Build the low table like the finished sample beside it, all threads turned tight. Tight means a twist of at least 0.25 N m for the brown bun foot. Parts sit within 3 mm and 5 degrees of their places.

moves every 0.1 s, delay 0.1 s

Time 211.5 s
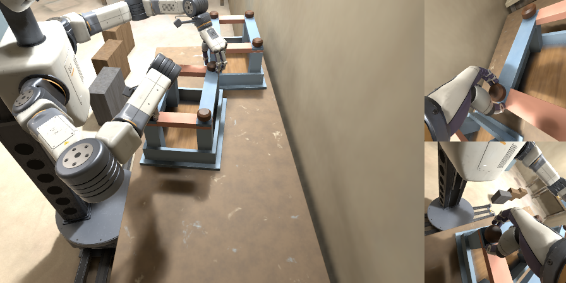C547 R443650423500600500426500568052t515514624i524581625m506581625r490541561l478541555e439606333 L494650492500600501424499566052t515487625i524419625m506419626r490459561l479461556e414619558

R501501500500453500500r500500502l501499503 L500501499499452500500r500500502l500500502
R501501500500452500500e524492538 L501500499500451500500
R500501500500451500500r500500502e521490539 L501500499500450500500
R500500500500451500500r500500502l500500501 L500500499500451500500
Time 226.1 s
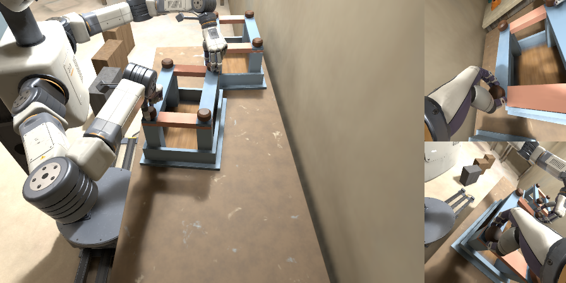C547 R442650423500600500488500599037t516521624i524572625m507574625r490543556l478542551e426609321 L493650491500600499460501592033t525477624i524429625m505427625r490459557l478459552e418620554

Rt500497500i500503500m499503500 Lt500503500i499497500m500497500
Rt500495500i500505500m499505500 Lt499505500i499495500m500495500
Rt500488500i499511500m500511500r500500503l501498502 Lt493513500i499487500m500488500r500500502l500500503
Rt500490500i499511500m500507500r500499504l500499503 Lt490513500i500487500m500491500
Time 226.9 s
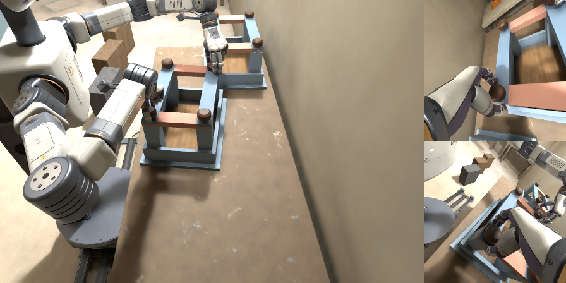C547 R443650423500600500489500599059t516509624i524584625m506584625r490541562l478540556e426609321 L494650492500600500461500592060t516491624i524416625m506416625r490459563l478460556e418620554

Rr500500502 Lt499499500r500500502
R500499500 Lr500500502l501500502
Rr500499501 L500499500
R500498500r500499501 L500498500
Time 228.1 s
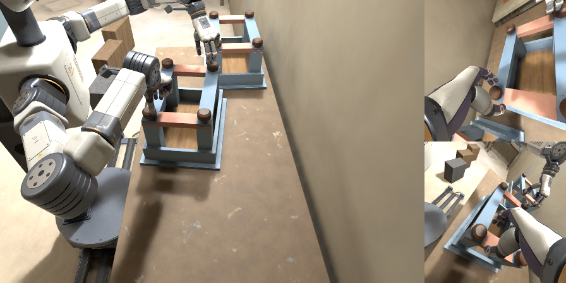C547 R451640422499600500509500600059t516510624i524583625m506583625r490540566l479539559e426607322 L485640493500600500443500582058t515490624i524417625m506416625r490459566l478461559e412615561

R530499498499518500500 L466499504500482500500e473489521
R530500497499518499500 L466500504500482501500e474491519
R530500497500518499500 L467500504500481501500e477491515
R530500497500518499500 L467500503500481501500
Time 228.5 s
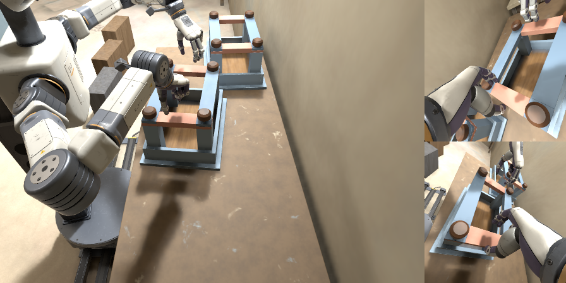C547 R464640421499600500536500593059t516510624i524583625m506583625r490540566l479539559e427606323 L470640494500600500423500563058t515490624i524417625m506416625r490459566l478461559e401611570

R529500498500518500500 L467500503500482500500
R530501498500518500500e506492507 L467501503500482500500
R529501498500518500500 L472502503500484501500
R529500497500518499500 L478502503500487501500
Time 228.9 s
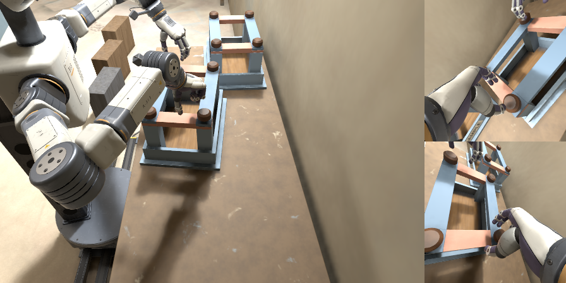C547 R477640420499600500559500580058t516510624i524583625m506583625r490540566l479539559e430603325 L456640496501600501408500540058t515490624i524417625m506416625r490459566l478461559e392608575

R525501497499515499500 L485502502500492501500
R521502498499512500500 L491502501500495501500
R514503499500509500500 L496501500
R508503500500505499500
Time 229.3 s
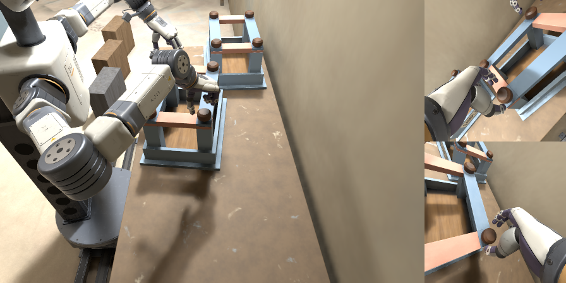C547 R487640420499600500575501566058t516510624i524583625m506583625r490540566l479539559e433601329 L450641496500600500404500529058t515490624i524417625m506416625r490459566l478461559e388608576

R504501500500502499500
hold
hold
hold
R498504499 L499504499
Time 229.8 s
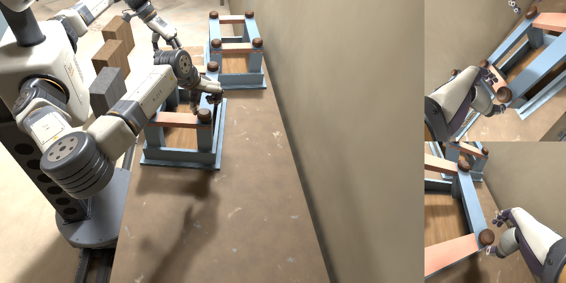C547 R489641420500600500577500564058t516510624i524583625m506583625r490540566l479539559e434601329 L450641496499600500404499530058t515490624i524417625m506416625r490459566l478461559e388607576

R497508499 L498508499500500499500
R497513499 L498512499
R498516499 L498515499
R499514500 L499514499
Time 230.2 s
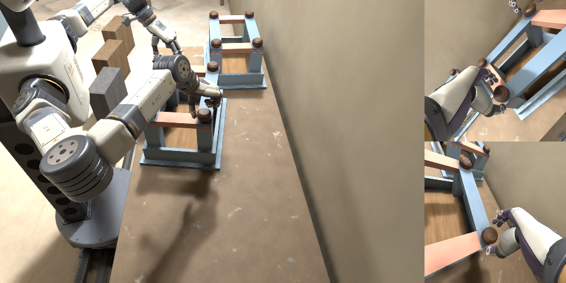C547 R487645419500600500577500564058t516510624i524583625m506583625r490540566l479539559e433602329 L449645496500600501404500530058t515490624i524417625m506416625r490459566l478461559e388609577

R500510500500497500500 L500510499499497500500
R500506500500482500500e499503498 L500506500499482500500e509494494
R500502500500466500500 L500502500500466500500e523486485
R501500499500458500500 L501499499501457500500
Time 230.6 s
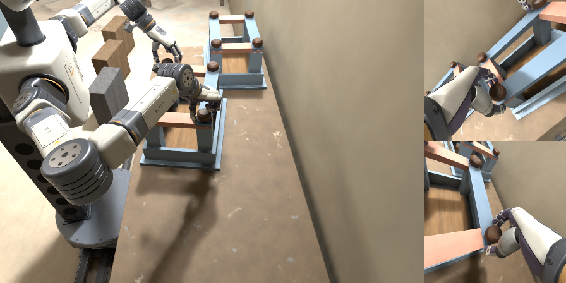C547 R487649419500600500564501577058t516510624i524583625m506583625r490540566l479539559e433604328 L449649496500600499401500512058t515490624i524417625m506416625r490459566l478461559e390610576

R501500499500455500500 L501500498501454500500
R501500500500452500500 L501500499500453500500e536474466
R501500500500449500500 L500500500500450500500e529456460
R500500500501446500500 L500499500501446501500e523442451
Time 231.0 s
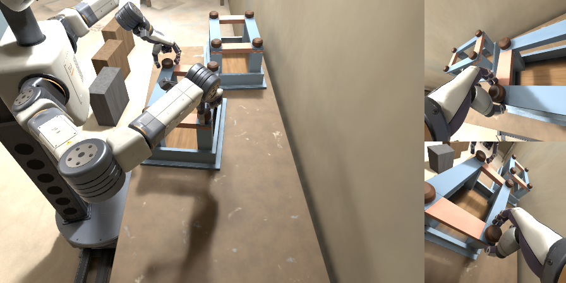C547 R488649419500600499502501600058t516510624i524583625m506583625r490540566l479539559e438607331 L449649495500600499415500447058t515490624i524417625m506416625r490459566l478461559e404602565

R500500500501445500500 L500499499501445501500e514438447
R501500500500444500500 L501499499501445500500e507442444
R500500501500445500500 L500499501501446500500e500449445
R500500501500453500500 L500499501500453500500e497460451
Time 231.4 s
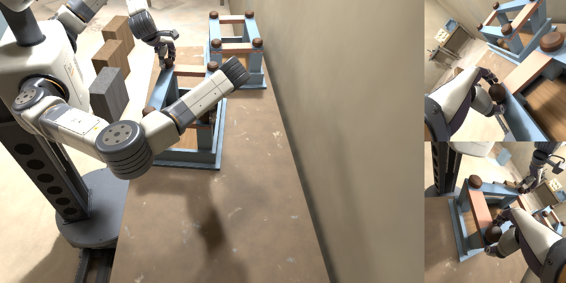C547 R488649419500600500428500570058t516510624i524583625m506583625r490540566l479539559e450609346 L449649495500600500480500402058t515490624i524417625m506416625r490459566l478461559e411577543

R500500501499473499500 L500499500500473500500
R500499500499490499500 L500499499500491500500
R500500500
hold
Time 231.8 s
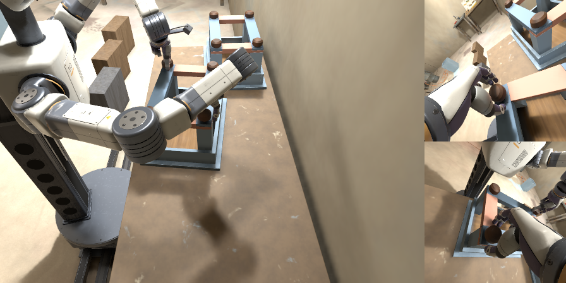C547 R488649419500600500409500541058t516510624i524583625m506583625r490540566l479539559e456608356 L449648495500600501515501401058t515490624i524417625m506416625r490459566l478461559e410567530

Rt499509500i500492500m500492500 Lt500491500i500509500m500508500
R500500500500501500500t499512500i500488500m500488500 Lt500487500i500512500m500512500
Rt500512500i500488500m500488500 L500500500500501500500i500512500m500512500
R500500500500502500500t500502500i500499500m500499500 L500500500500502500500t500501500i500501500m500501500
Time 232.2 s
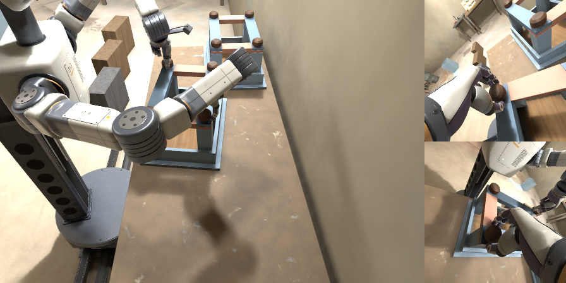C547 R488649419500600500409500542042t515518624i524575625m506575626r490540566l479539559e456608356 L449649495500600501514501401042t515482624i524425625m506425625r490459566l478461559e410567531

R500500499500505500500t501503499i500499499m500499499r500500499 L500500500500505500500t500497499i500501499m500500499
R500500499500511500500t501508498i499498499m500497498r500500497l500501498 L500501500500511500500t500492499i499503499m500502499r500500497l501500497e495497503
R500500500500521500500t501510498i499495499m500495498l500500497 L500500500500521500500t500490498i499505499m500504498
R500500500500536500500r500500497 L500500500500535500500t500491499m500504499
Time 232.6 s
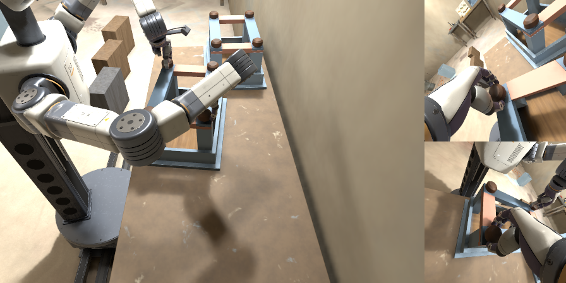C547 R488649419500600500415500553040t515520624i524574625m506575625r490540564l479539558e455609354 L449649496500600501502501400040t516481624i524425625m506425625r490459564l479461558e409567531

R500500500500546500500t500509499i499494500m500493499r500500497l501500497 L499500500500546500500t500490499i500507500m500506499r500500497l501499498e482499527
R500500500500552500500r500500497 L499500501500552500500l501499498
R500500500500553500500r500500497l501501498e470497463 L500500501500553500500r500500497l500499498e473508542
R500500499500553500500r500500497l500500498 L500500501500553500500t499490498i499506499r500500497l500500498
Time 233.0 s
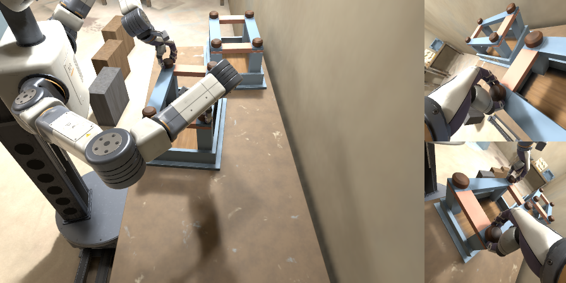C547 R487649419500600499467501594039t515520624i524574626m506575625r490540561l479539555e446610340 L449649496500600500438500421039t516481624i524426626m506426625r490459561l479460555e402567542

R500500499500551499500 L499500500500551500500e469520547
R500500499500549499500r500501497l500501498 L500500501499548500500r500499497l500499498
R500500499500546499500 L500500501499545500500e470527540
R501501499500544500500 L500500501500544500500
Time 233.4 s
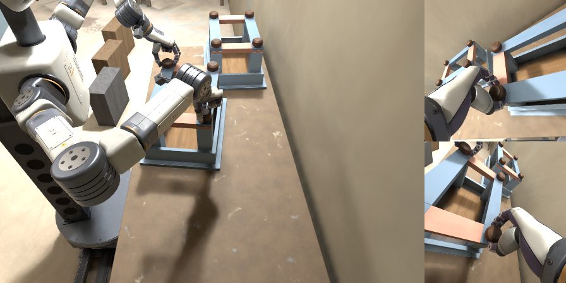C547 R487649419500600500539500592039t515520624i524574626m506575626r491541558l479540552e435607329 L449649496500600500401500483039t517481624i524426626m506426625r490459558l479460553e390575561

R500501499500544500500 L500500501500544500500t498490498r499499499l500499499
R500501499500543500500t501508499r499501499l500501499 L500500501499542500500e481525521
R500500499500541500500t500509499e508485512 L500500501499540500500
R500500499499539500500t500506499i500495499m500494498 L501500501499538500500r500499499l500500499e498529513
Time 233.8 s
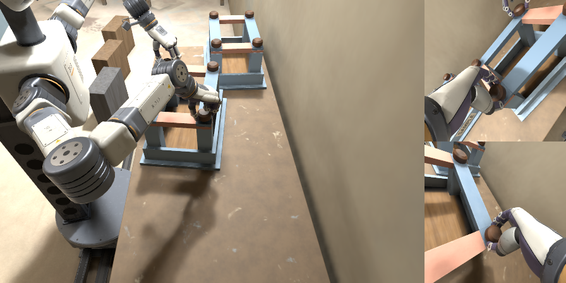C547 R487649419500600501586500551039t515520624i524574626m506575626r490542557l479541551e434604328 L449649496500600501411500545039t516480624i524426626m506426625r490458557l478458551e380586573

R500501500499540500500r500501499l500501500 L501500501499539501500e507537512
R500501500499542501500t500508498 L501500502499541501500
R500501500500544501500 L501500501500543501500
R500501499500547500500t500507499i499496499m499495499e522480540 L501501501500547501500
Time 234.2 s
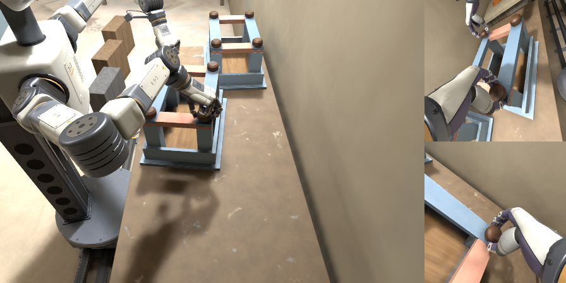C547 R487649419500600500600500494039t515520624i524573626m507574625r490543556l478542551e440596338 L449649496501600500451500587039t516480624i524426626m506426625r490457556l478458551e382599577

R500500499499551500500t499506499 L501501500500551501500
R500500500499553501500e519481548 L501500500499553501500e539512481
R500501500500553501500m500496499e512475548 L501500500499554502500t497491499
R499500500500552500500e507474546 L501500500500553501500
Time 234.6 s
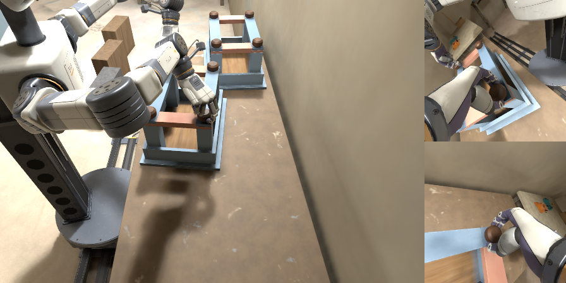C547 R488649419500600501569501427039t515519624i524573625m506574625r490543556l478542551e449589356 L449649496501600500524500597039t516480624i524425626m506426625r490457556l478458551e395605572

R499500500499552500500t500508499e504479543 L501500500500552501500
R500500500500552500500t500509499m500495499e501482539 L501501500501552501500
R500500500500547500500t500511499i499495500e501489530 L501500499501547501500
R500500500500526500500i499495499 L501500499501527501500
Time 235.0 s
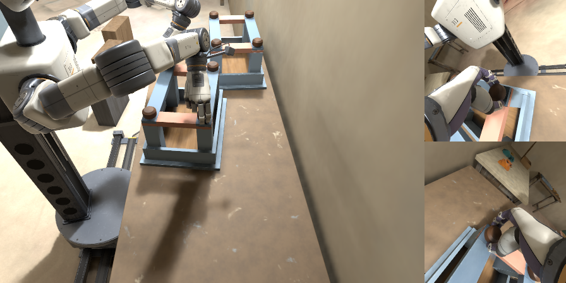C547 R487649419501600500499500400039t514519624i524573625m506574625r490543556l478542551e451579374 L449649496501600499585499553039t514479624i524425626m506425625r490457556l478458551e411607560

R500500500500508501500t501511498m500494498
Rt502508499i499496499m500495499 L500500500500501501500
hold
R500500500500498500500t501506499i499497499m500497499 L500500500500498501500t500494499i499505499m500504499
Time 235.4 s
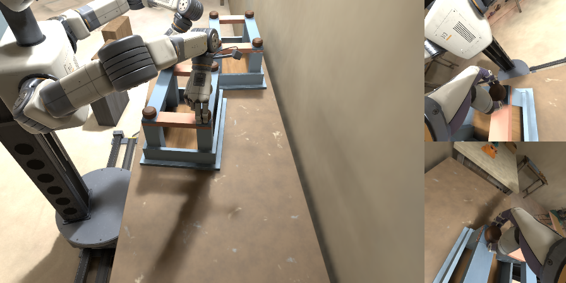C547 R487649419500600500484500401039t515519624i524573625m506574625r490543556l478542551e452578378 L449649496500600499592500540039t514479624i524426626m506425625r490457556l478458551e415607556

R500500500500493500500t500501500i500499500m500499500 L500500500500493501500t500499500i500501500m500501500
R500500500500483500500t499499500i500501500m500502500 L500500500500483501500t500502500i500498500m500498500
R500500500500467500500t499497500i500503500m500504500 L501501500500466500500t500503500i500496500m500496500
R499500500500454500500t499495500i500506500m500506500r500500501l500500501e489493476 L500501500500453500500t501506500i500494500m500494500r500500501l500500501e470498528
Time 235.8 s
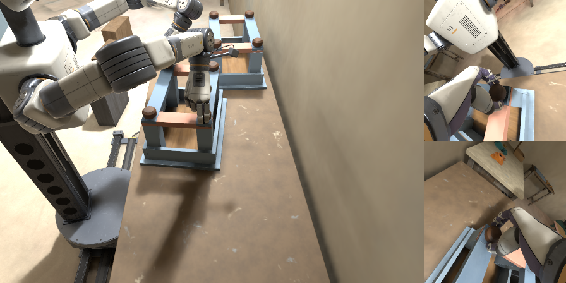C547 R488649419500600500502500400042t515517625i524574625m506575625r490543556l478542551e451578376 L450649496500600500583500556042t514481624i524424626m506424626r490457556l478458551e413607558

R499500500500447499500t499495500i500506500r500500503l500498503 L499499500500448500500t501506500i499495500r500500503l500501504
R499499500501447499500t500497500r500499503l501497504 L498498500500447500500t501504500i499498500m500498500r500501504l501503504e460493529
R499500499501447500500r500498506l500499504 L499499500500446500500r500502507l500501504
R500501499500448500500r500499504l500500502e482510453 L500500500499446500500l500500502
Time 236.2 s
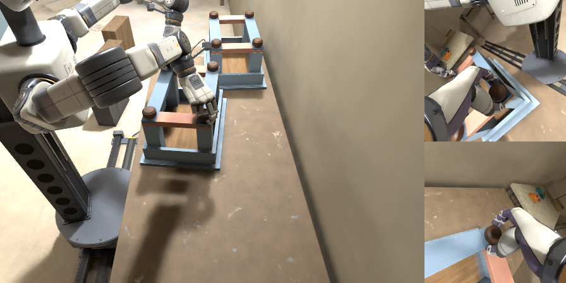C547 R487649419500600501571500430052t514513624i524580625m506580625r490542559l478540554e446577363 L449649496500600501521499598052t515487624i524419626m506419626r490458559l478460554e399606570

R500500500500449500500r500500504l500500502 L500500499499449500500r500500503l500500502
R499500500500451500500r500500502l500500502 L499499500499451500500r500500502e469480509
R500500499500456500500r500500502 L499500499500456500500r500500502l501500502e476473503
R500500498500459500500r500500502l500500502 L500500499500459500500
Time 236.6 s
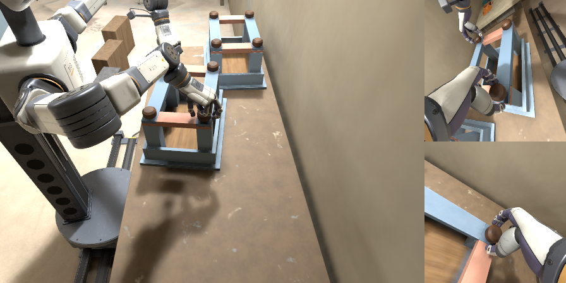C547 R487649419500600500600500496052t515513624i524580625m506580625r490541564l478540557e439583344 L449649496500600500449500586052t515487624i523419626m506419626r490459564l478461557e384600577

R501500499501461500500r500500502 L500500499500460500500l500500502
R501501500501461500500e487520478 L500500500500460500500r500501501e497475491
R501500500500461500500r500499501 L500500500500460500500
R500500499500460500500l501499501 L500500500500459500500l501500501e516489488
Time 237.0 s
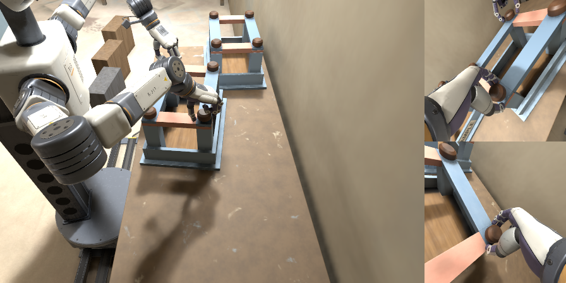C547 R487649419500600500585500552052t515513624i524580625m506580625r490541566l478540559e432593332 L449649496500600500410500544052t515487624i523419626m506419626r490460566l478460559e380590575

R501500499500459500500e503527492 L501500499500458500500
R502501499500457500500e510534497 L501500500500457500500e530485477
R501501499500454500500e516533504 L501499499500455500500
R501501499501453500500 L501500499500453500500
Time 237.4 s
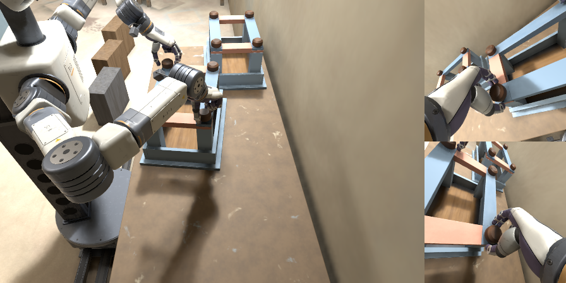C547 R487649419499600499539501592052t515513624i524580625m506580625r490540566l479539559e433603329 L449649496500600500401500483052t515487624i523419626m506419626r490460566l479460559e388583568

R500500500500450500500 L501500499500449500500e535476455
R500500500500447499500 L500501500500447501500e531474450
R500500501500447500500 L500501500500447501500
R501500501500447500500 L500500500500447500500e524490459
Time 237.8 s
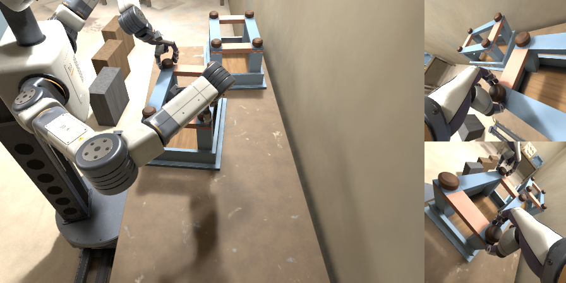C547 R487649419500600499466501594052t515513624i524580625m506580625r490540566l479539559e443609336 L449649496500600500440500420052t515487624i523419626m506419626r490460566l479460559e402574550

R501501501500447500500 L500501500500447501500e519491461
R500501501500449500500e523494541 L500500500500449501500e511484459
R500500500499466500500 L500499499500467500500
R500499500 L500499499500487500500
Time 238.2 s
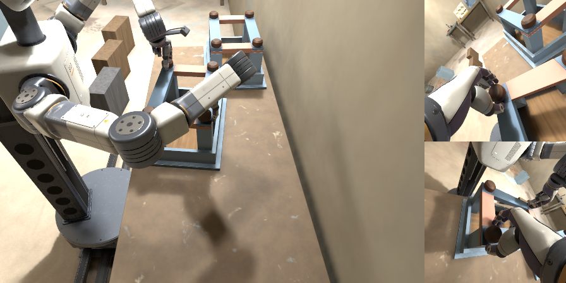C547 R488649419500600501411499546052t515513624i524580625m506580625r490540566l479539559e454609353 L450649496500600500509500400052t515487624i523419626m506419626r490460566l479460559e410568533

hold
R500500500500500499500
hold
R500500500500500500500
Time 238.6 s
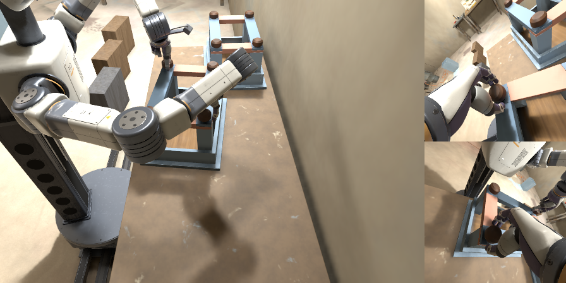C547 R488649419500600500409500542052t515513624i524580625m506580625r490540566l479539559e456608356 L449649495500600500515500401052t515487624i523419626m506419626r490460566l479460559e410567531

Rt500505500i500495500m500495500 Lt500495500i500505500m500505500
R500500500t500512500i500488500m500488500 Lt500488500i500512500m500512500
R501500500t500508500i500492500m500492500 L500500500500501500500t500492500i500508500m500509500
R501500500500502500500t501505499i499498500m500498499r500500499 L500500500500502500500i500502499m500502499r500500499
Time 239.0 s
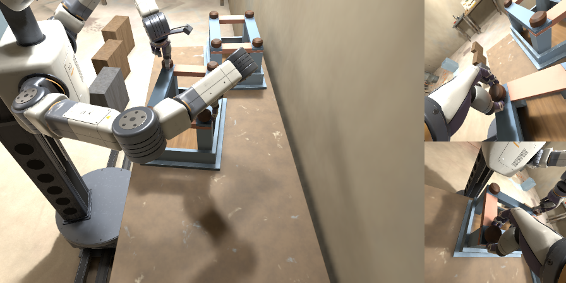C547 R487649419500600500409500542041t515518625i524574625m507574626r490540566l479539559e456608356 L449649495500600500514500401041t515482625i524426626m506426626r490460566l479460559e410567531

R501500500500504500500t501508498i499498499m500497498r500500497l500500498 L500500500500504500500t501492498i500502499m500501498r500500497l500500498
R501500499500509500500t501511498i499496499m500496498l501500497 L500500499500509500500t501488498i500503499m500503498
R500500499500517500500r500500497 L500500500500516500500t500489498i500504499r500500497l501500497e493496504
R499499500500531500500i499493499m499493498r500500497l501501497e486499475 L500499501500531500500t500489498i499507499m500506499r500500497
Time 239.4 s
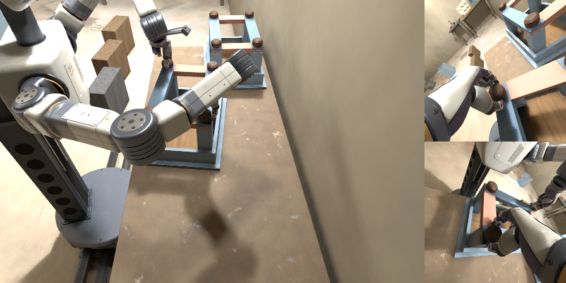C547 R488649419500600500414500550040t514520624i524575625m507575625r490540564l479539557e455609355 L449649495500600500504500400040t516480624i524425625m506425625r490460564l479460558e410567531

R499499500500544500500r500500497 L500499501500544500500r500500497l501500498
R500500500500551500500r500500497l500500498 L499500501500550499500i499506499r500500497l500500498
R500500500500553500500t502510498r500500497l500500498e470497461 L499500501500552499500r500500497l500500498e475506540
R500500499500553499500 L500499500500553500500
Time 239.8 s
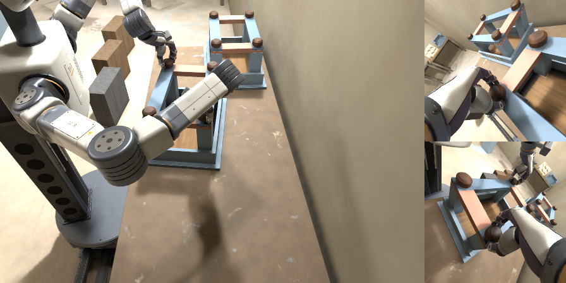C547 R488649419499600499462501592039t515520624i524574625m506574625r490540560l479540555e447609342 L449649496500600500443500418039t516481624i523426625m506426625r490460561l479460555e403567541

R500500499500552499500m500494499r500501497l500501498 L500500500500552500500t499488498m500504499r500499497l500499498e469519547
R500500500501549500500 L500500501500549500500
R500499500501546500500 L500499501500545500500e469525540
R500500500500544500500r499501499l500501499 L500500500499544500500r500499499l500499498
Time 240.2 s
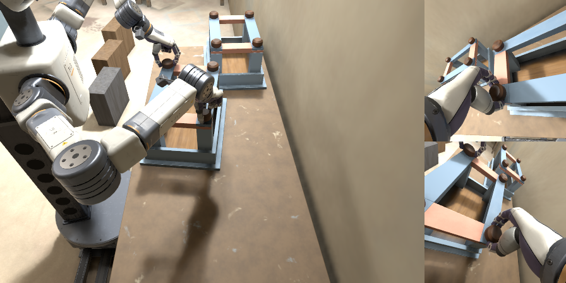C547 R487649419499600500534500594039t515520624i524574625m506574625r491541557l479540552e436607330 L449649496500600501402500478039t516480624i523426625m506426625r490460558l479459553e391574560

R499500500500544500500e494487498 L500500501499544500500
R500500500500544500500 L500500501499543500500
R500500500500543500500t500510499r500501499l500501499 L500500501500542500500t499489498m500505499r499499499
R500500500500540500500 L501500500499540500500
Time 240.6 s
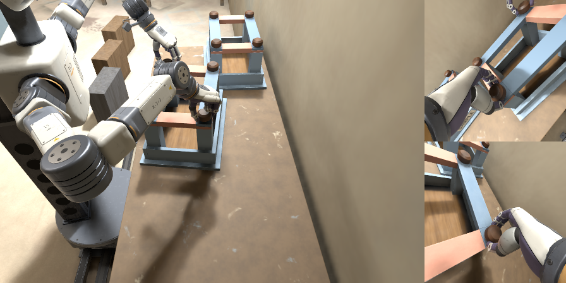C547 R487649419500600500584500555039t515520624i524574625m506574625r490541557l478541552e433602328 L449649496500600501409500541039t515480624i523426625m506426625r491459557l478458551e381585572

R500500500500540500500e515481521 L501500500499539500500e503533511
R500500500499541500500 L501500501499540500500r500498499
R500500500499542500500 L501500501500542501500
R501500500500546501500e522480539 L501500500500546501500
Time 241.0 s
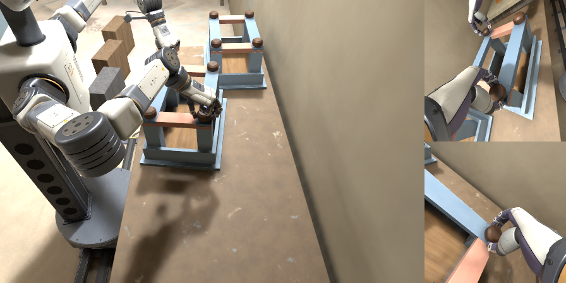C547 R487649419500600500600500498039t515520624i524574625m506574625r490542556l478542551e439595337 L449649496501600500447500585039t515479624i523425625m506426625r490457556l478458551e381598577

R500500500500550500500 L500500499500550501500
R500500500500553500500e521484546 L500500500499553501500
R500500500500553500500e517484546 L500500500500554501500
R500500500499552500500e509478546 L500500499500552500500t499492499
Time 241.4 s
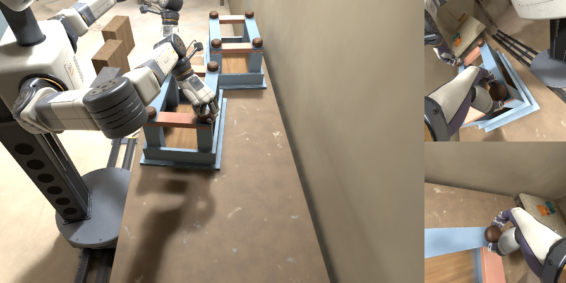C547 R487649419500600501572501431039t514519624i524574625m506573625r490542556l478542551e448588354 L449649496500600500518500598039t515479624i523425625m506426625r490457556l478458551e394605573

R500500500499552500500e505478544 L500500499500552500500t499490498
R500500500500552500500e502481540 L500500500500553501500t499494499i500505499m500504499
R501500499500549500500 L500500499501550501500t500493499
R500500500500533500500 L500500499501533500500t501493499
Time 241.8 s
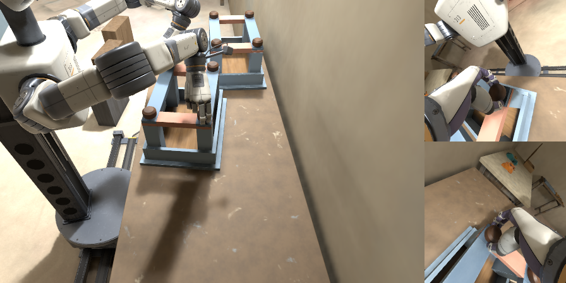C547 R488649419500600500504500400039t514519624i524574625m506573625r490542556l478542551e451579373 L449649496500600499582501557039t514480624i524425625m506426625r490457556l478458551e410607561

R500500500
L500499501500502500500t500492499i499506500
Lt500490498
Lt501489498i499507499m500505499
